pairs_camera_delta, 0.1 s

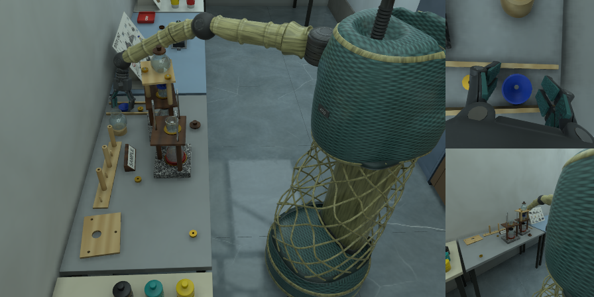R -518 -222 1954, -10 91 40, -98 -16 13, 80. Base. Camera 1972, 2 -72 -69

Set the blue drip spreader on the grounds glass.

position x=+0 y=+0 z=+1 rotation rx=+0.4 ry=-0.2 rz=+0.1 grip=-37 | base forward=+0 left=+0 turn_left=+0.0
